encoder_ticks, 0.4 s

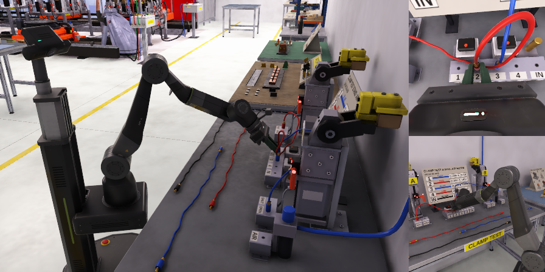R joints 1 32 83 -36 26 49, 714 -122 920, 66 -27 -70, -37 -93 0, 14. Torso joints 271. Base. Camera 249 -1301 1548, 13 90 -42, 99 -14 -1
2060,2413,2996,1634,2338,2600,14,271,0,0,2048

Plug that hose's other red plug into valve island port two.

2061,2401,2967,1732,2357,2472,0,271,0,0,2048
